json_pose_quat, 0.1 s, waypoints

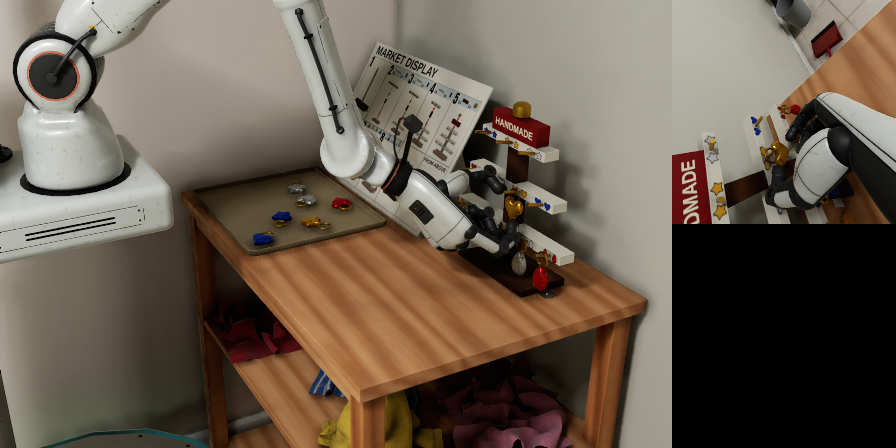R 719 -270 136, 99 -2 -12, -9 -72 -69, 30, tips 24 30 155, 23 101 156, 9 62 101, -14 57 89, -31 58 79. Camera -146 -1335 726, 41 81 -42, 89 -45 -1
{"arm": {"position": [0.719, -0.270, 0.136], "rotation": [0.242, -0.691, 0.285, -0.619], "gripper": 0.030, "thumb": [0.024, 0.030, 0.155], "index": [0.023, 0.101, 0.156], "middle": [0.009, 0.062, 0.101], "ring": [-0.014, 0.057, 0.089], "little": [-0.031, 0.058, 0.079]}}

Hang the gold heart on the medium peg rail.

{"arm": {"rotation": [0.242, -0.691, 0.284, -0.619], "gripper": 0.033, "thumb": [0.021, 0.029, 0.155], "index": [0.023, 0.103, 0.157], "middle": [0.009, 0.062, 0.105], "ring": [-0.014, 0.057, 0.093], "little": [-0.030, 0.056, 0.084]}}
